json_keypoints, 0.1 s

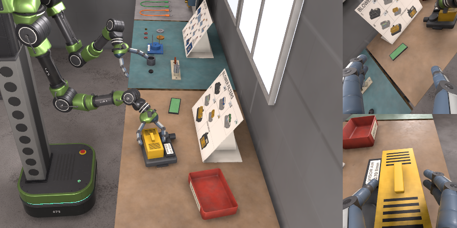R 595 -491 922, 10 -76 -64, -99 -14 0, 93, tips 0 -54 145, 12 56 147, -12 56 147. L 533 -64 1079, 69 -37 -62, -71 -53 -47, 126, tips 0 75 145, 12 -74 147, -12 -74 147. Base. Camera 500 -1747 2077, 11 78 -62, 99 -10 5
{"right": {"points": [582.9, -399.3, 998.5, 651.4, -483.2, 921.9, 539.4, -498.8, 922.1], "thumb": [0.0, -54.2, 145.5], "index": [11.5, 56.1, 146.9], "middle": [-11.5, 56.0, 146.9]}, "left": {"points": [450.2, -19.4, 1153.4, 481.5, -102.8, 1044.8, 584.7, -25.2, 1113.2], "thumb": [0.0, 75.2, 145.4], "index": [11.5, -74.1, 146.5], "middle": [-11.5, -74.1, 146.5]}, "base": [0.0, 0.0, 0.000]}

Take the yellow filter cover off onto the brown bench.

{"right": {"points": [582.7, -399.3, 998.4, 645.8, -483.8, 921.9, 545.0, -498.0, 922.1], "thumb": [0.0, -47.1, 145.5], "index": [11.5, 50.6, 146.9], "middle": [-11.5, 50.5, 146.9]}, "left": {"points": [450.4, -19.4, 1153.2, 481.6, -102.8, 1044.5, 584.8, -25.2, 1112.9]}}
